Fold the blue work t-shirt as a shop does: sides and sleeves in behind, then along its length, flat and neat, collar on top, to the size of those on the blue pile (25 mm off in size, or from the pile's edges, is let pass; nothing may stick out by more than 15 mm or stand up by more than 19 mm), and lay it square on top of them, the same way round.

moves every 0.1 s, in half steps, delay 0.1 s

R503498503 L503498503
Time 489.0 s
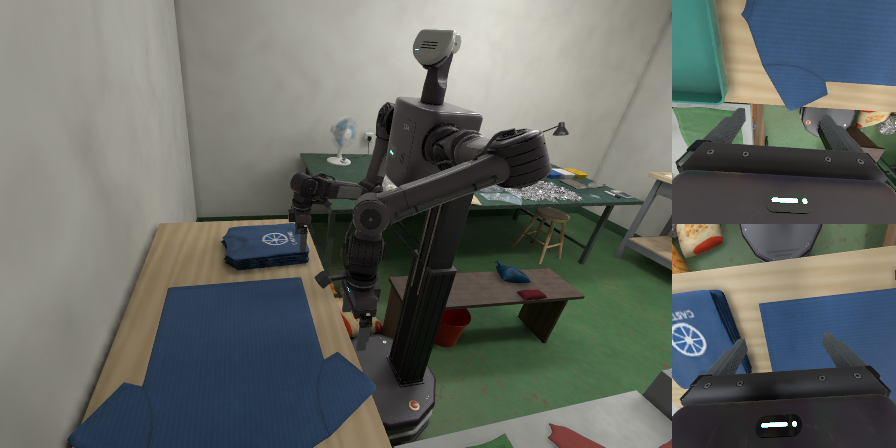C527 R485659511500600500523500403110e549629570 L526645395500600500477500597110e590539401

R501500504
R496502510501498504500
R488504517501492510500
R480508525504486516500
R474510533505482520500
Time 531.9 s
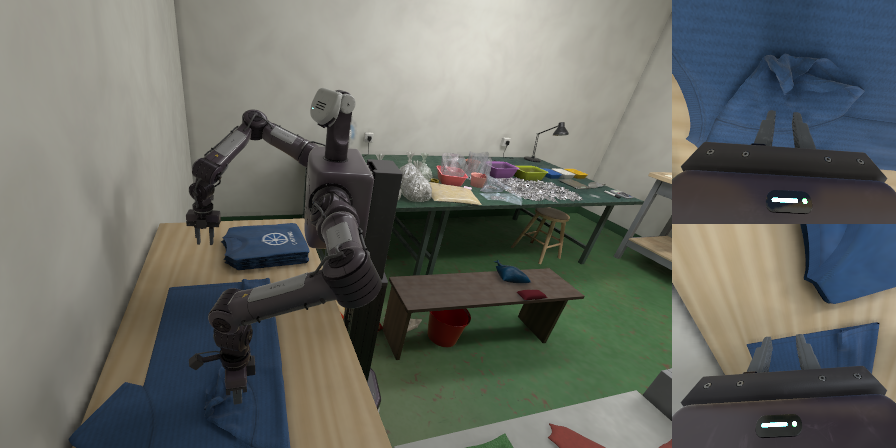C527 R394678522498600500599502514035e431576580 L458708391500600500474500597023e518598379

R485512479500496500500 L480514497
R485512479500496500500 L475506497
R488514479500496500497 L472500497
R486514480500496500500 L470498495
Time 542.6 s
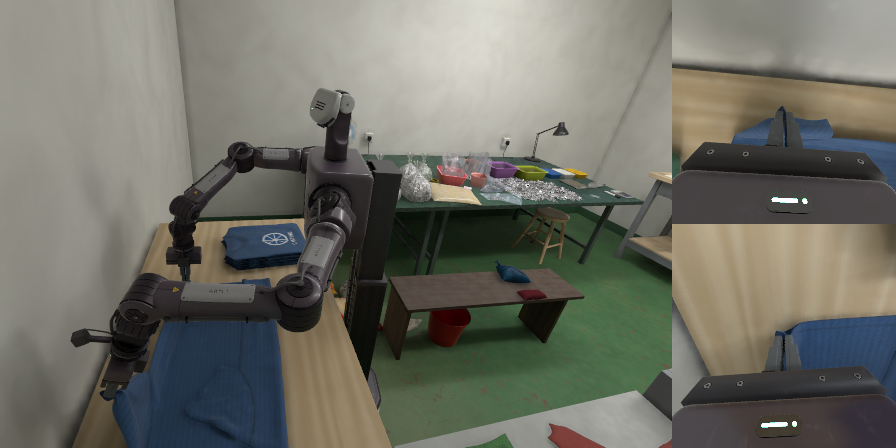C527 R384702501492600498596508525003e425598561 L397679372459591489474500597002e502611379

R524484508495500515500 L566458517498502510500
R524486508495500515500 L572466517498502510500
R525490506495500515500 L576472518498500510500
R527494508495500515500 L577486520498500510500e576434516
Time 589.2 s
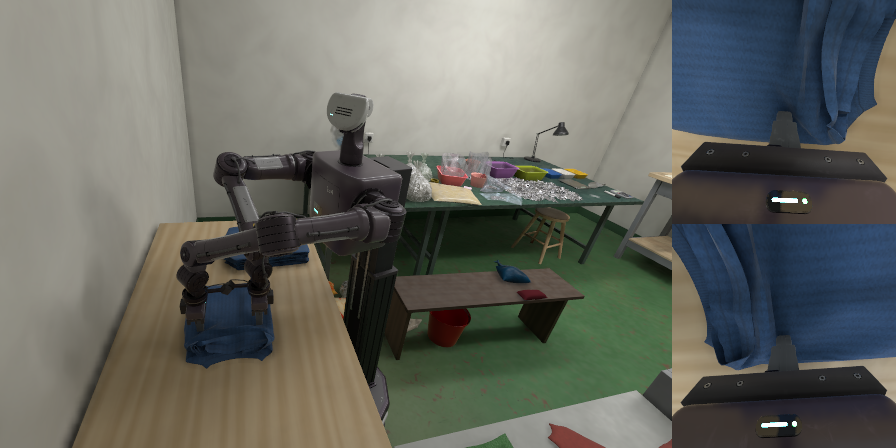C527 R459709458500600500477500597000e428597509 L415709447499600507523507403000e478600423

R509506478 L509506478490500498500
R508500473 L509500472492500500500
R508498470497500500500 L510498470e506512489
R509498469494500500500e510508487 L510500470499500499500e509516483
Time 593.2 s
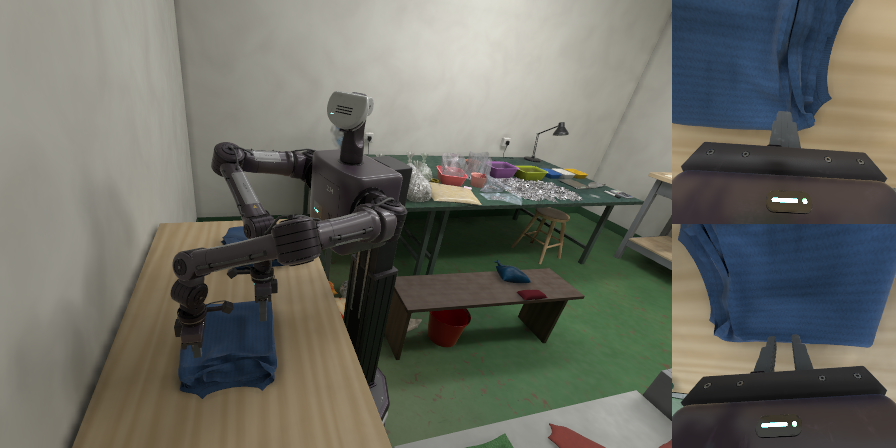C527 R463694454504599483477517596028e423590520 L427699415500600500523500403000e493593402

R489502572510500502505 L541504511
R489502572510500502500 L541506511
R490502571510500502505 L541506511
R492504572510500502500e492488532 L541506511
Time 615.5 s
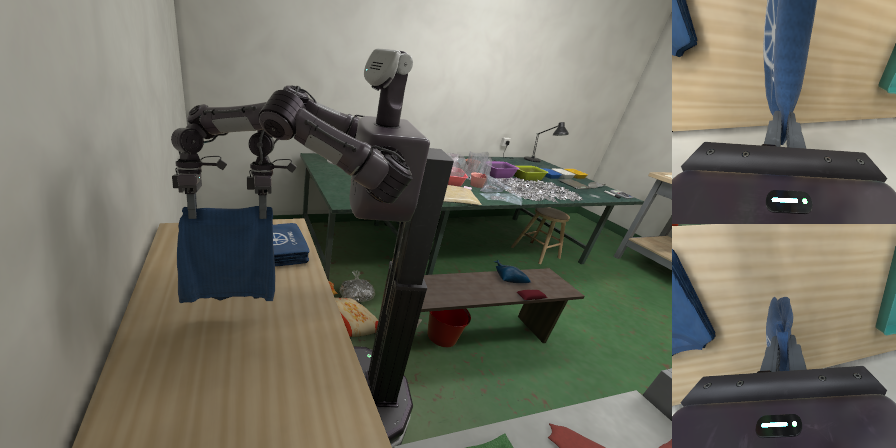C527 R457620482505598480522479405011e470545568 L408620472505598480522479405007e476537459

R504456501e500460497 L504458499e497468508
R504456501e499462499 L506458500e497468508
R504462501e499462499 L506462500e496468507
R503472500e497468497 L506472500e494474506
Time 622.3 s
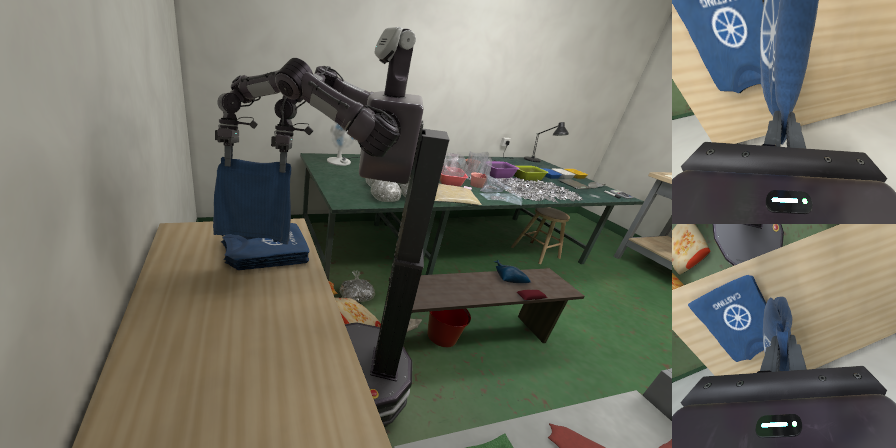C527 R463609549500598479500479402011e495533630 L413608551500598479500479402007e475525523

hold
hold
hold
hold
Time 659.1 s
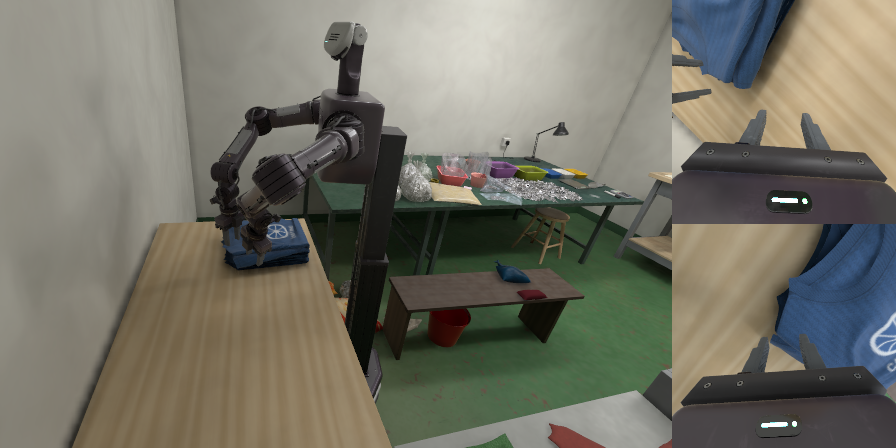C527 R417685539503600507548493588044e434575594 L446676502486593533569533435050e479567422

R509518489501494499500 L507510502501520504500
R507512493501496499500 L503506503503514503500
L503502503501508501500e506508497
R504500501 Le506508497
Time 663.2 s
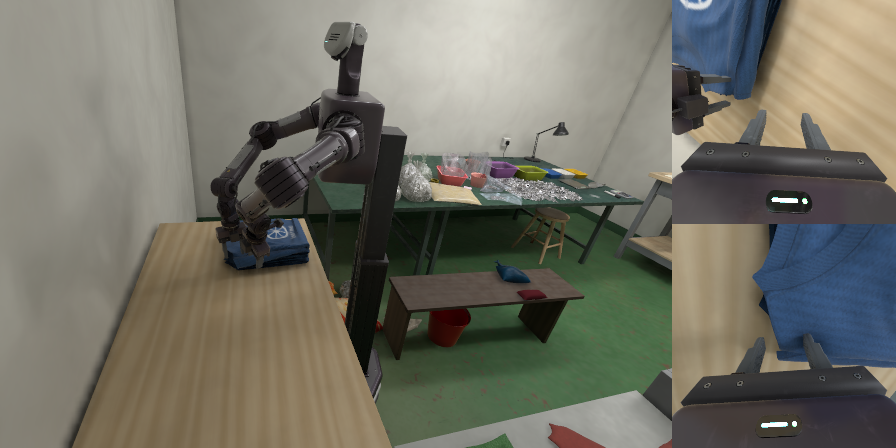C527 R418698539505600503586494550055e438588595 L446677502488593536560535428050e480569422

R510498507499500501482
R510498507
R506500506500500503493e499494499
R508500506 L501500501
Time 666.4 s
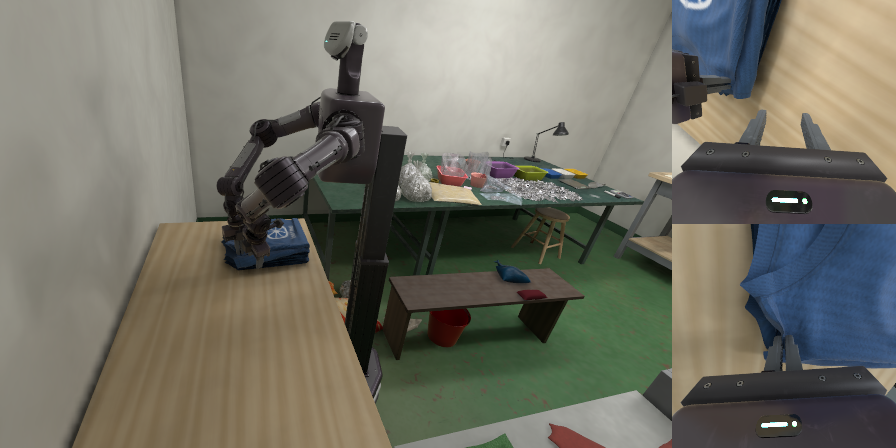C527 R423697542504600502586495550004e438586600 L446677502488593536560535428050e480569422

R503472506493500501500
R504466507492500500500
R505462511492500500500
R505460514489500500500
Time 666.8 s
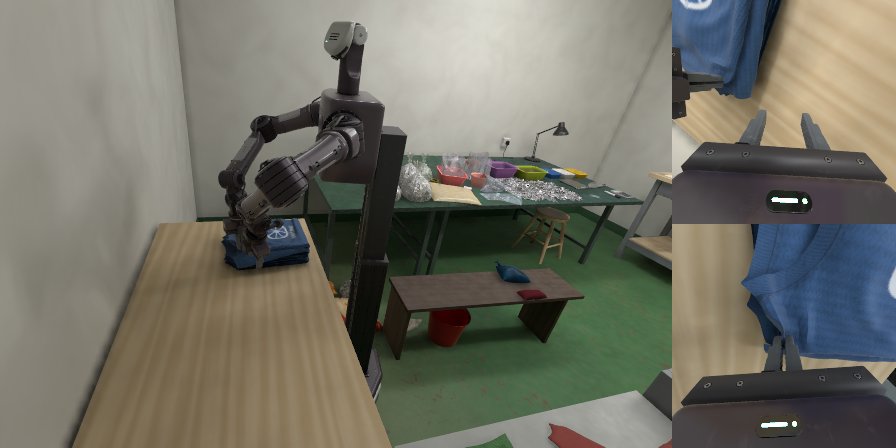C527 R423690544504600496586498550004e437583608 L446677502488593536560535428050e480569422

R505460517489500500500
R507462519490500501500
R508466517492500500500
R507472516492500500500
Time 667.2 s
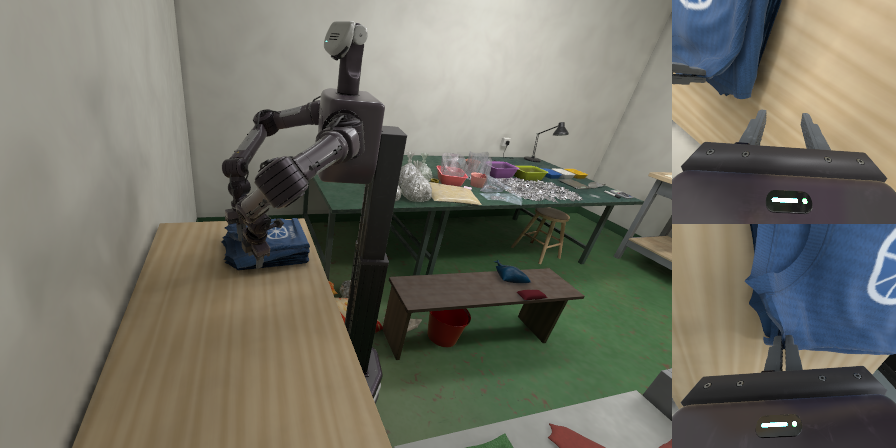C527 R424682547504599489586502550004e438579619 L446677502488593536560535428050e480569422

R505480511
R504488507497500500500
R501494504497500500500
hold
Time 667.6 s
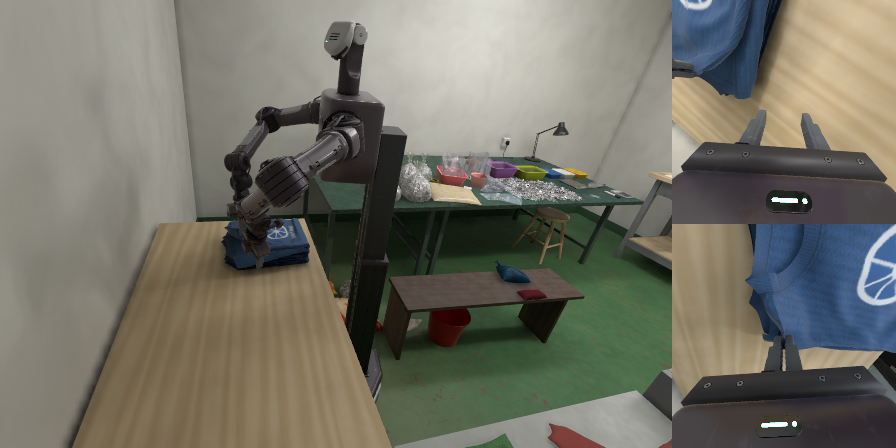C527 R425679549504599486586504550004e439578623 L446677502488593536560535428050e480569422

hold
R504498501
hold
hold
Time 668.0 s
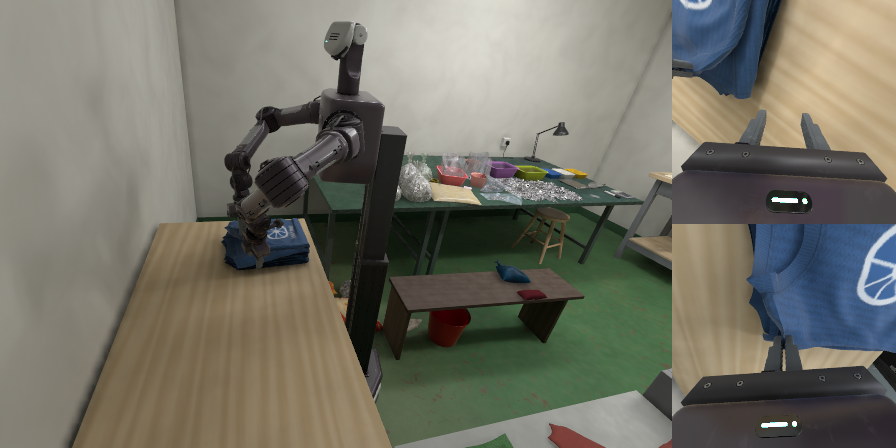C527 R425679549504599485586504550004e439578624 L446677502488593536560535428050e480569422

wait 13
R503498503 L500498506500496500500
R503498506 L498498510500490497500
R503494509497500500500 L494500514499482493500
R504490510 L491500517497478491497
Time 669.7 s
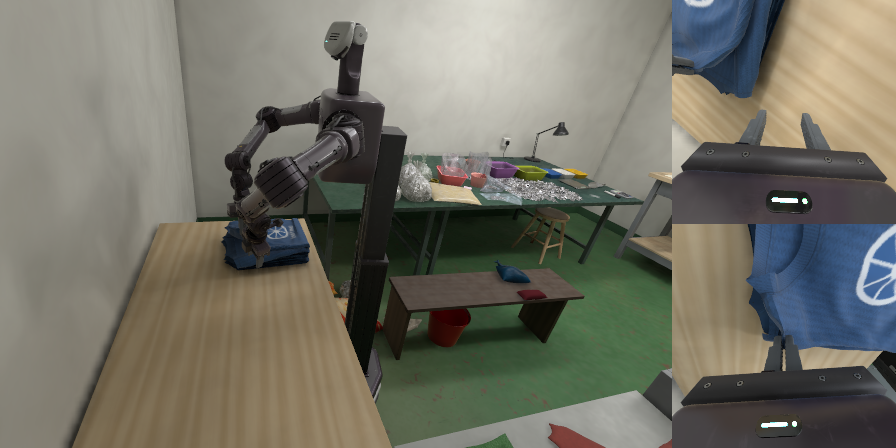C527 R425679549504599485586504550004e439577625 L446677504488593535564534432050e478569423

R504486510496500501500 L490500521497474491500
R505482511494500500500 L490500524497470491500
R505480514494500500500e505484523 L490500524497470491500
R508478517493500501500 L488500525499470490497
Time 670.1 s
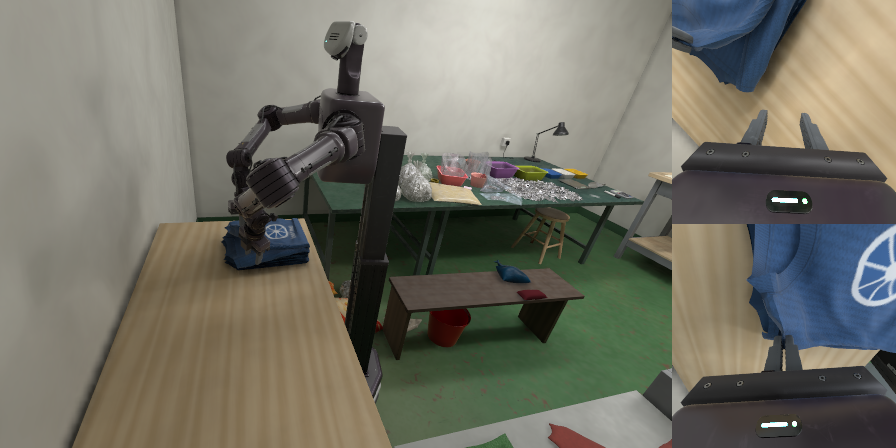C527 R426676551504598482586506550004e441575630 L443677508488594531579528446047e473572427

R508478520492500500500 L488500525499470490500e466506528
R507476521492500500500 L490500527497470491500
R508476526492500500500 L488500528497470491500
R509476527490500501500 L490500527499470490497
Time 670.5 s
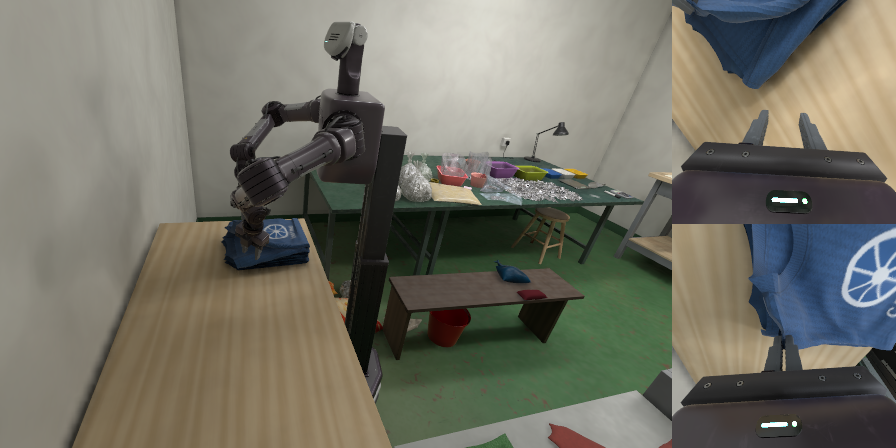C527 R427671555504597476586509550004e445572638 L440678513488596527591521465044e466574433

R512478527490500501500 L488500525499470490500
R514478529492500500500 L490502527499470490500
R512480530492500500500 L490502527496470490500
R511482531489500500500 L488502528495470491496
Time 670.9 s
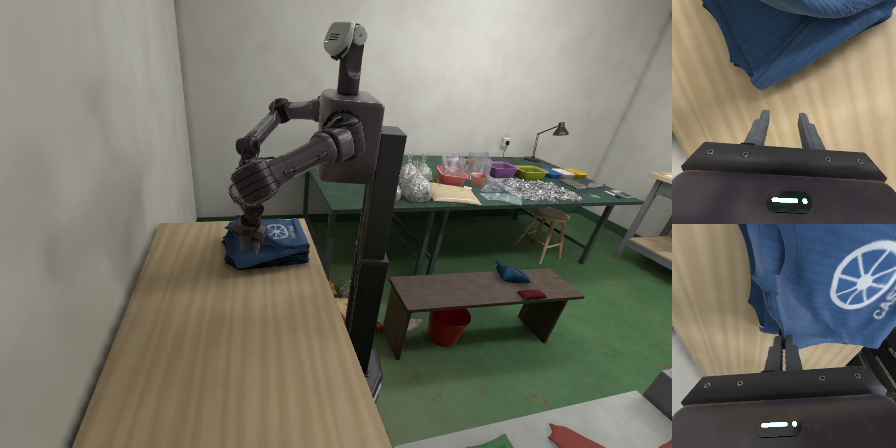C527 R429666562503595469586513549004e452570648 L437678519490597523598513487041e461577440

R511484531489500500500 L487504529496470493500
R512486530490500501500 L488508528496470493500
R512488530492500500500 L488512528494470494500
R511490528492500500500 L487514529494470494497
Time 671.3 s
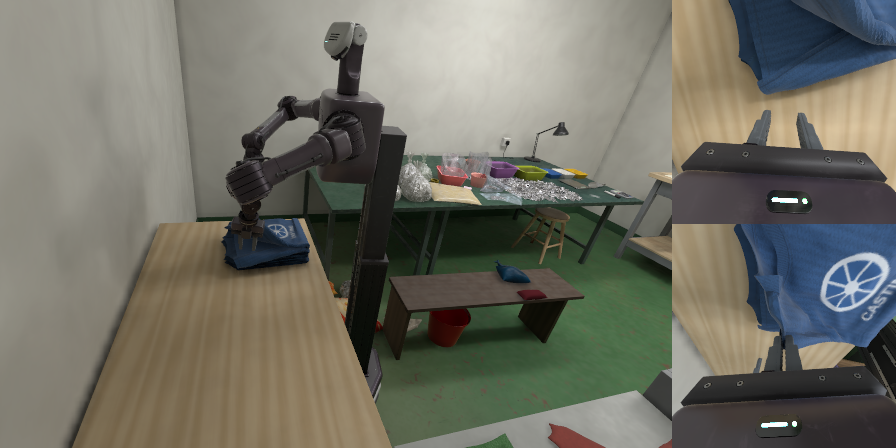C527 R431663569503592462586517548004e460568657 L434680526491598517599507510037e456582449

R511492526493500501500 L488516531496468493500e478516552
R511494523494500500500 L488518531496468493500
R510494519494500500500 L488520531494470494500
R508496517494500500500 L488522531494472494497
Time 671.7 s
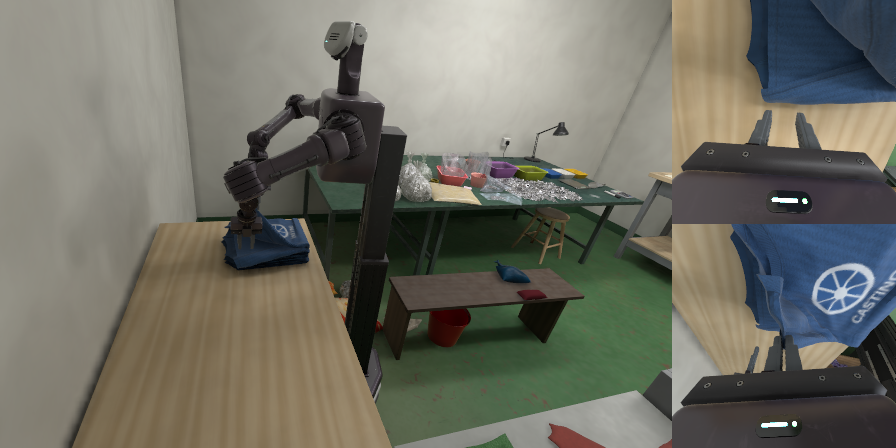C527 R433661575503590457586519547004e467567662 L431684533493599511594503533034e452586460

R508498514496500501500 L488520528494472494500
R505498511497500500500 L491518525496474496500
R504498507 L493514521497482497500
R503498503499500501500 L496510513497488497500
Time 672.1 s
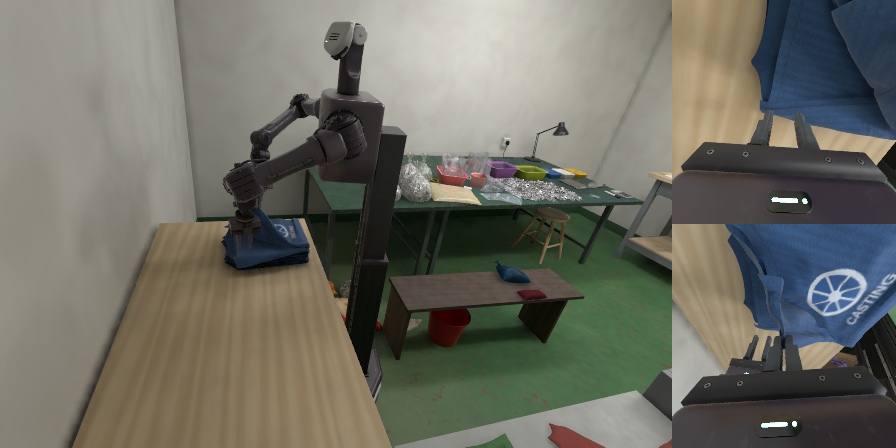C527 R434661578503589454586521546004e471566664 L428689539495600506586501551031e450590470

L499504504499492499500
hold
hold
hold
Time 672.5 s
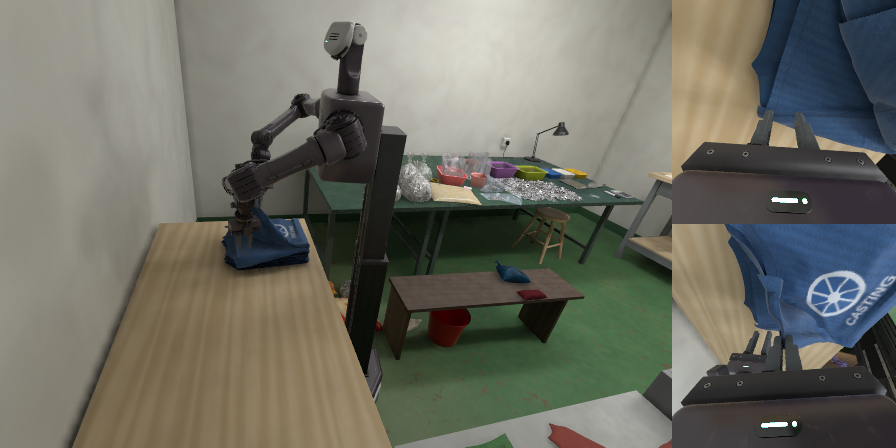C527 R434661578503589454586522546004e471566665 L427690541496600505583500555031e450591472

hold
R503498497 L501498496
R504498496
L501498496
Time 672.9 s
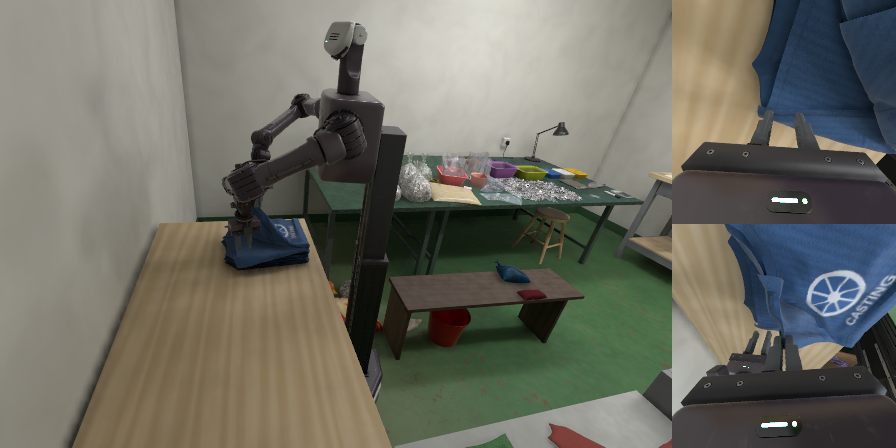C527 R434661578503589454586521546004e471566665 L427690540496600505583500555031e450591471

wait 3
R501500499
hold
hold
L506502500
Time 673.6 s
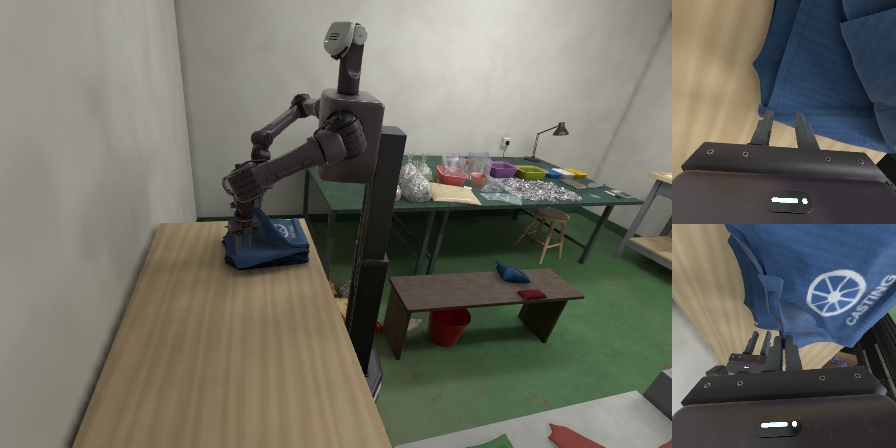C527 R434661578503589454586521546004e471566665 L427690540496600505583500555031e450591471

L508504500
L513508502500498500500
L514510503
L515514505499496499500
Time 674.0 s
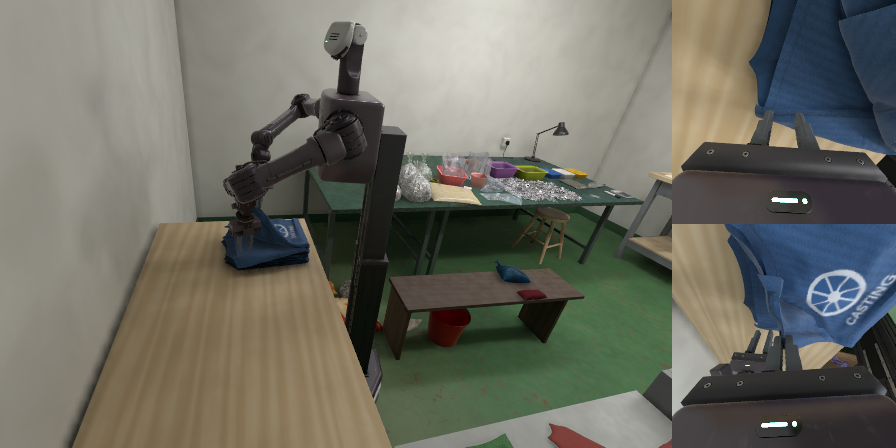C527 R434661578503589454586521546004e471566665 L429691541496600505583500556031e451592472

L513516504
L510516504
L507518502500498500500
L506518500
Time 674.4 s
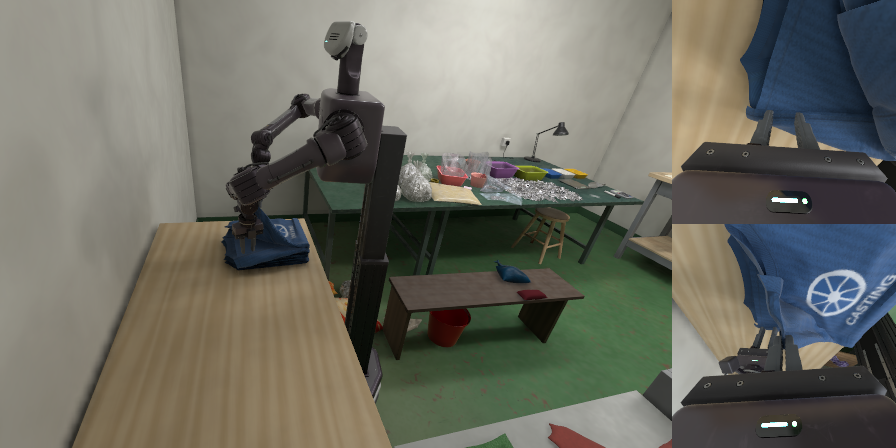C527 R434661578503589454586521546004e471566665 L431695542497600504582500558031e452595474

L504516501
L501512501
L503508500500500500497
hold
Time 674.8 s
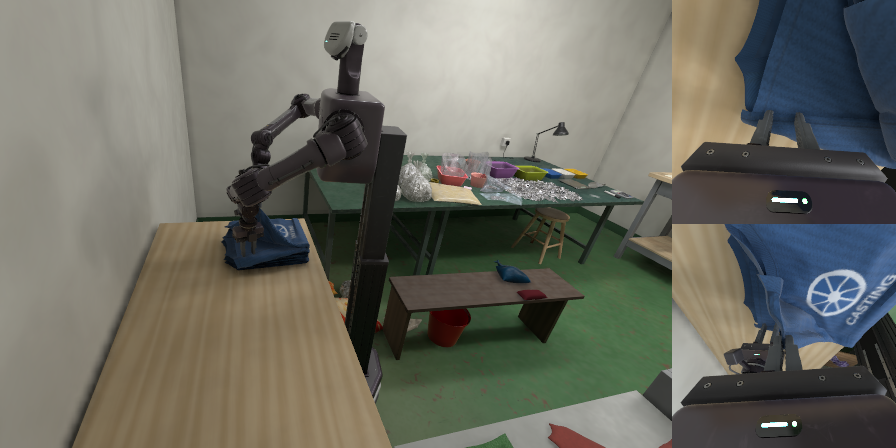C527 R434661578503589454586521546004e471566665 L431698543497600504582500558031e452596475

hold
L501502499500500500496
hold
L501500499500500500503
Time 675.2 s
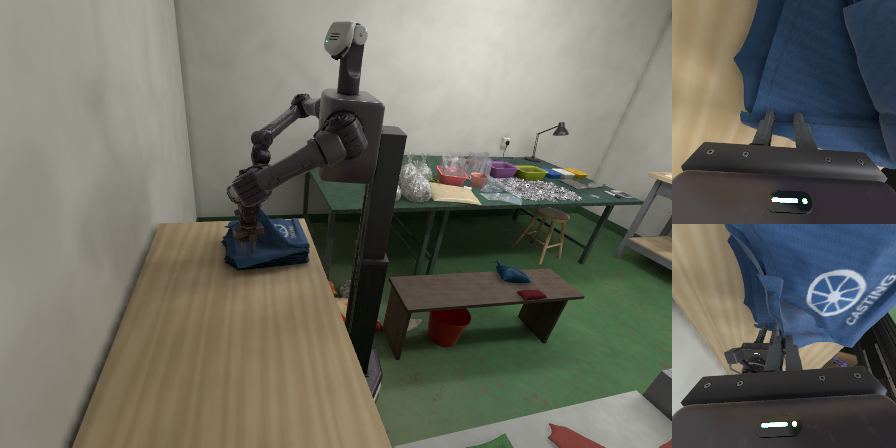C527 R434661578503589454586521546004e471566665 L431698543497600504582500558027e452596476

hold
hold
hold
L501502499501500501495
hold
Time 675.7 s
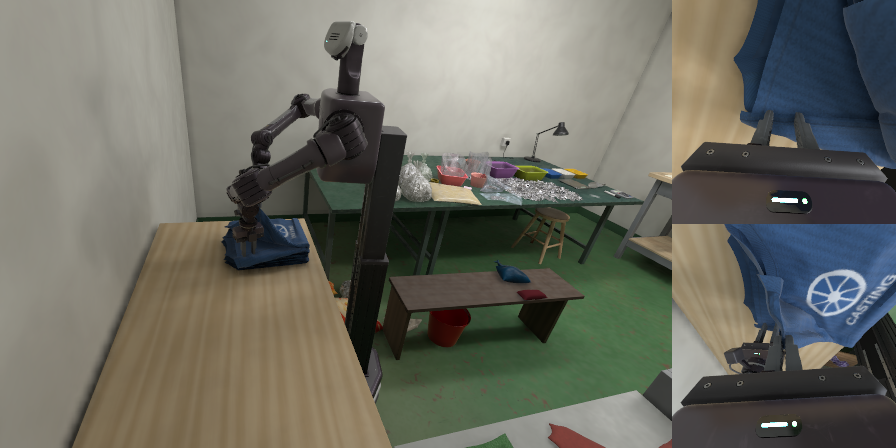C527 R434661578503589454586521546004e471567665 L431698543497600504582500558030e452596476

hold
hold
L501500496500500500496
hold
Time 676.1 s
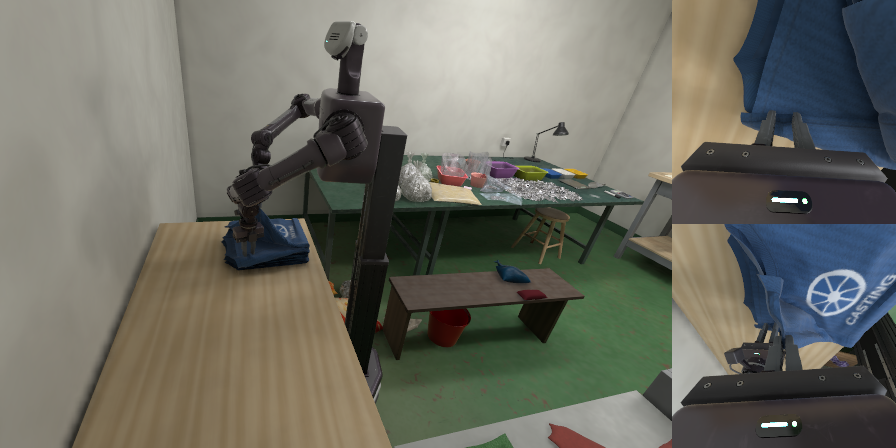C527 R434661578503589454586521546004e471567665 L431698543497600504582500558019e452596475

L500502497500500500497
hold
L503500497499500501497
hold
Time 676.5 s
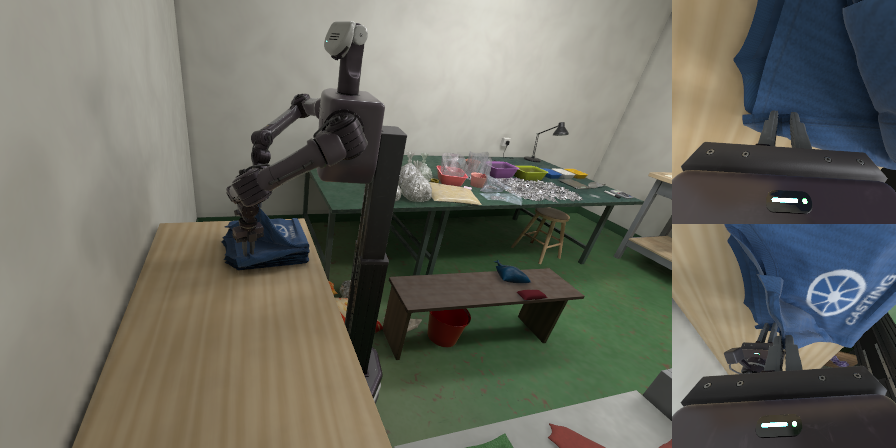C527 R434661578503589454586521546004e471566665 L431698543497600504582500558014e452596476

hold
hold
L501502496501500501497
hold
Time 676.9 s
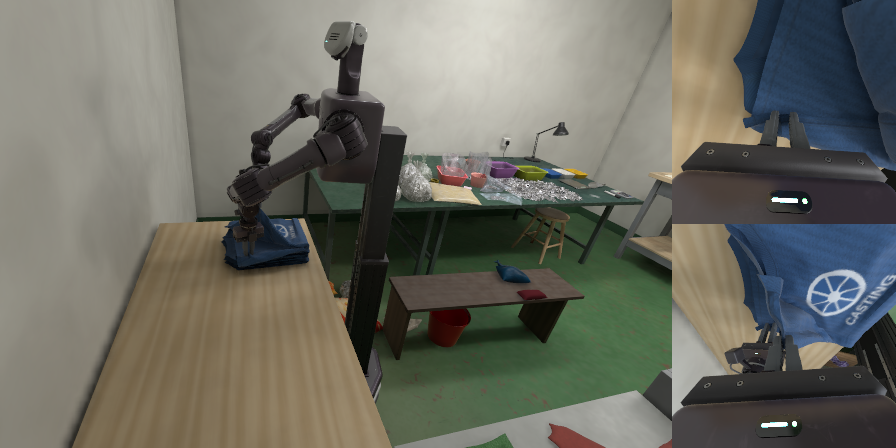C527 R434661578503589454586521546004e471566665 L431698543497600504582500557012e452596476

L501500496500500500497
hold
L501502499500500500495
hold
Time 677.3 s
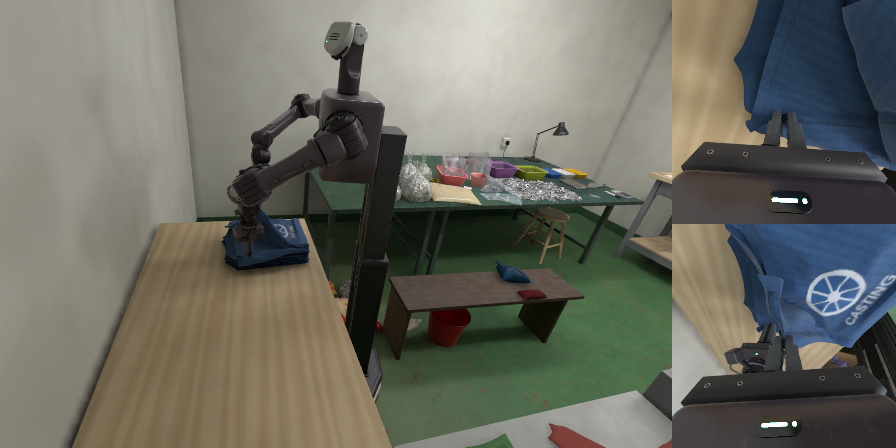C527 R434661578503589454586521546004e471567665 L431698543497600504582500557002e452596476

hold
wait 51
L501496499
L501490499
L501482499
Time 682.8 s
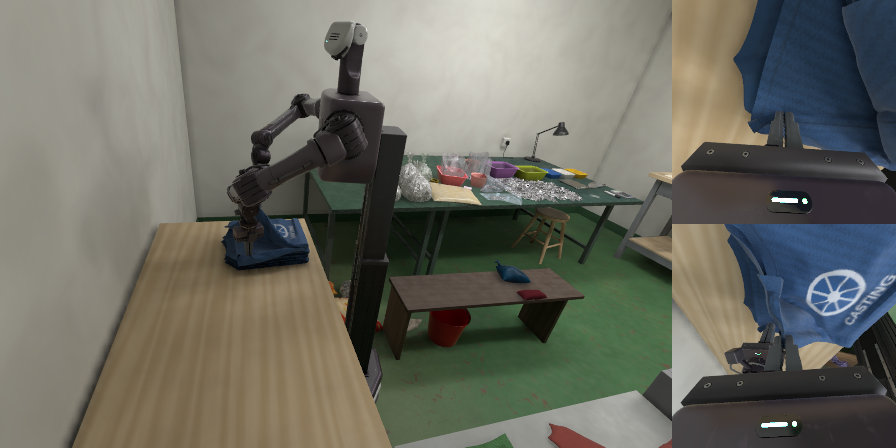C527 R434661578503589454586521546004e471567665 L431698543497600504582500557002e452596476

L500474500e492486500
L501478501e491486503
L501488501
hold
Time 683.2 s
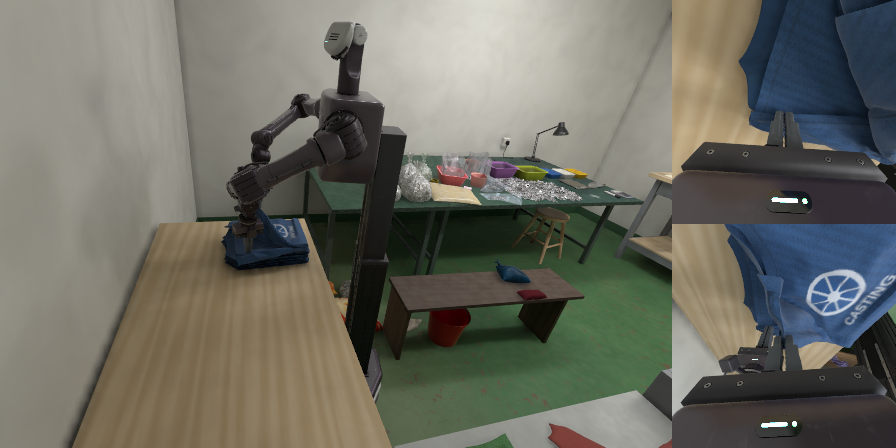C527 R434661578503589454586521546004e471566665 L431694543497600504582500557002e451593475

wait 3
R503498497
L501496499
L501494499501500501500
L500488503504502501500
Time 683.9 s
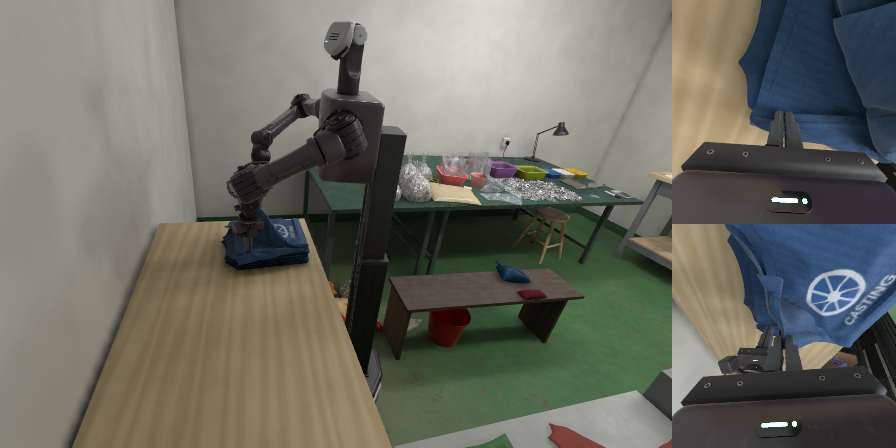C527 R434661578503589454586521546004e471566665 L431693544497600504582500557002e451593475

L499484504506504503500
L497482506506504503500
L497484508506504503500
L497486508507506504500
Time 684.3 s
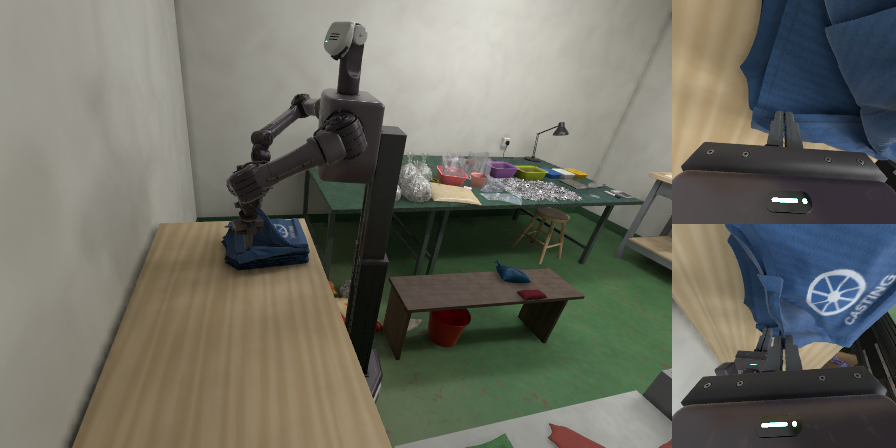C527 R434661578503589454586521546004e471566665 L430690545495600508583500555002e451592473

L497488511507506504500
L496492510506506503500
L496492513507508502500
L496494513507508502500
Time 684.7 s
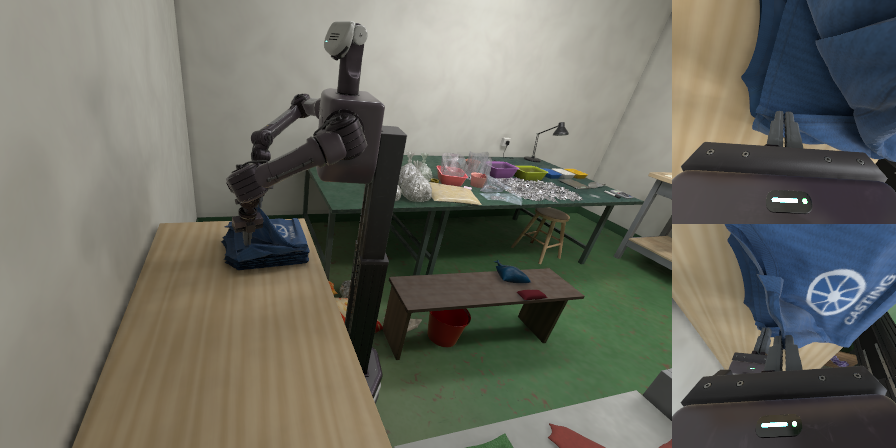C527 R434661578503589454586521546004e471566665 L429688548493599513586499551002e450591471

L496494513507506504500
L496496513507506504500
L496496513506506503500
L494500517506506503500
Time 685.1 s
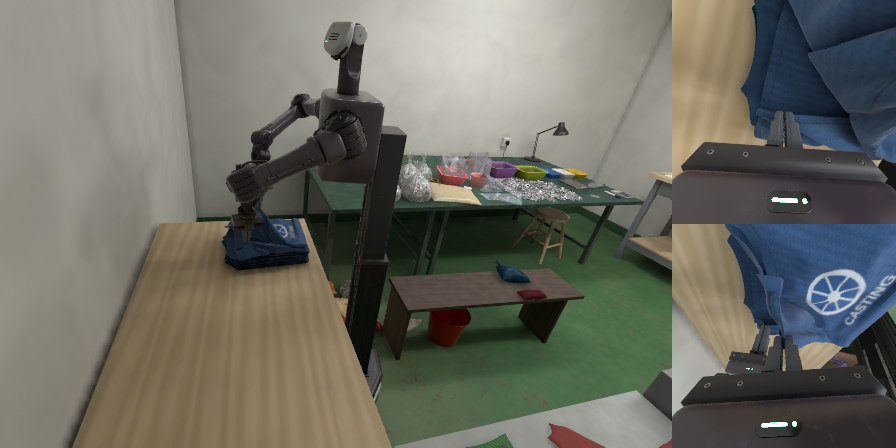C527 R434661578503589454586521546004e471566665 L427687551492598518588499547002e450591471

L493504518506506503500
L494508517506508503500
L495510518507508504500
L495512518508506503500
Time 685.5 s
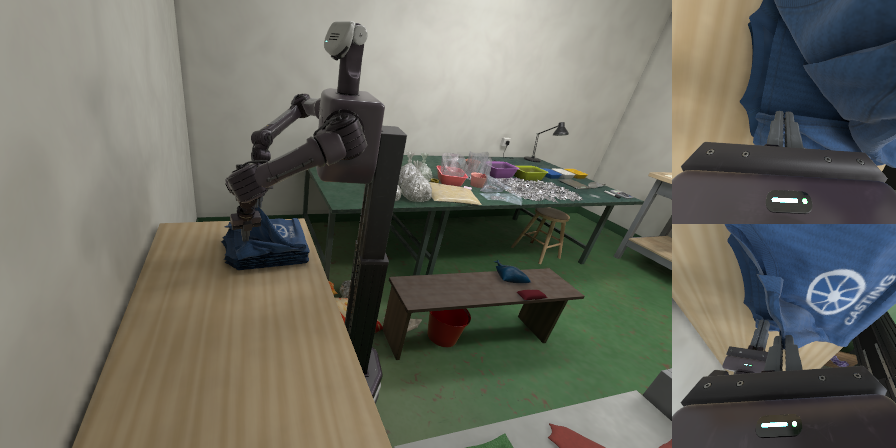C527 R434661578503589454586521546004e471566665 L425689555491597523591499542002e451592473

L495514515507506502500
L495516515506506503500
L497516514504506504500
L498514510503506503500
